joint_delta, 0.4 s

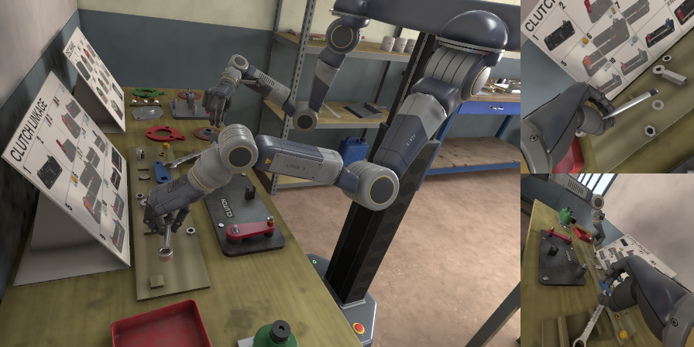R joints 42 16 -14 97 68 -91 -66, 473 -204 130, 27 39 -88, 52 71 47, 24, tips 15 27 125, 23 66 126, 6 66 125, -10 40 66, -21 39 59. L joints 15 44 -28 61 21 -61 -1, 674 176 66, 4 -2 -100, -98 19 -4, 7, tips 15 -35 124, 23 -56 126, 6 -57 126, -11 -42 56, -22 -42 51. Torso joints 659. Base. Camera 743 694 527, -38 -77 -51, -92 36 15

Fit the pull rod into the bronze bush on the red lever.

R500500500500500500500501t500500500i500501500m500501500r500500500l500500500 L520415499688455401571493t501488496i499507497m500505498r500500500l500500500 B500500500
